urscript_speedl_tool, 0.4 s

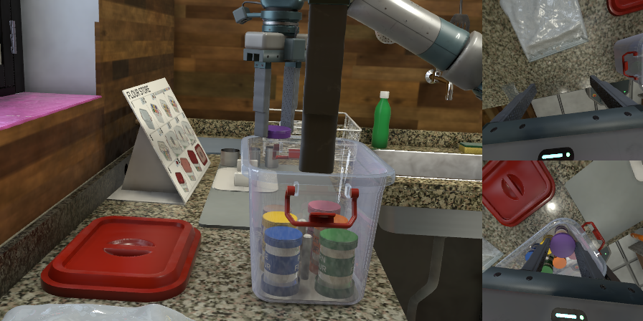R 66 154 928, 0 100 2, 71 -1 70, 58. L 69 82 444, 0 100 0, 14 0 99, 128. Base. Camera 392, 1 23 97, 100 -4 0

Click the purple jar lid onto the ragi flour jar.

speedl(in_tool([-0.048, -0.010, 0.157, -0.21, 0.20, 0.00]), a=5) # right
rq_move(159) # right
speedl(in_tool([0.000, -0.001, 0.000, 0.00, 0.00, 0.00]), a=5) # left
rq_move(0) # left
set_base([0.000, 0.000, 0.000])
